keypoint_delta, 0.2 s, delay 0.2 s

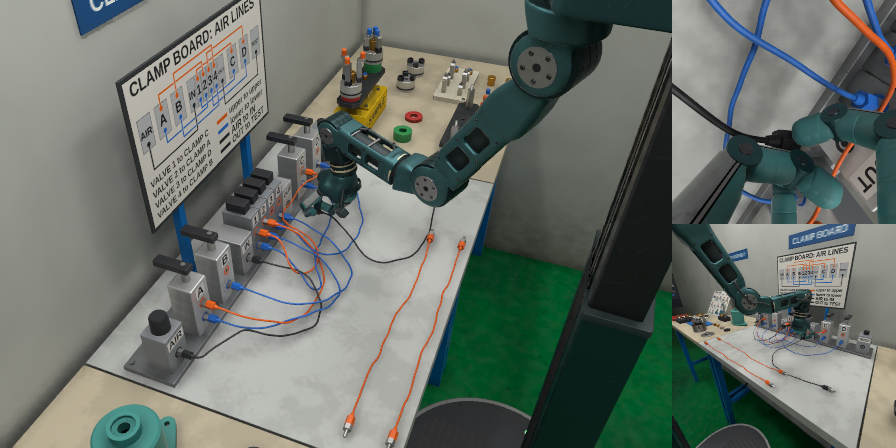R -44 932 1161, -46 88 14, -80 -48 36, 25, tips 0 29 106, 13 8 134, -15 9 136. Base. Camera 973, 0 64 77, 100 0 0

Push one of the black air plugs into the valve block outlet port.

R472500507493493513517508501t500500500i490494492m512493491 B500500500
